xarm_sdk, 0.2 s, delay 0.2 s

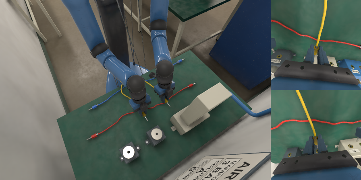R 532 -160 67, 26 0 -97, 0 100 0, 17. L 530 -14 66, 25 1 -97, -2 100 0, 17. Base. Camera 719 -290 767, -41 21 -89, 51 86 -3
right.set_servo_cartesian([531.6, -160.5, 66.6, -180.0, 14.9, 179.9])
right.set_gripper_position(150)
left.set_servo_cartesian([529.9, -14.3, 65.9, 179.7, 14.8, -179.1])
left.set_gripper_position(150)
base.move(0.0, 0.0, 0.0)

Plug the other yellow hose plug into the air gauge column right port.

right.set_servo_cartesian([558.7, -157.8, 52.4, -180.1, 15.1, 180.4])
right.set_gripper_position(0)
left.set_servo_cartesian([559.9, -24.1, 52.4, 179.9, 14.8, -179.7])
left.set_gripper_position(0)
base.move(-0.1, 0.0, 0.0)
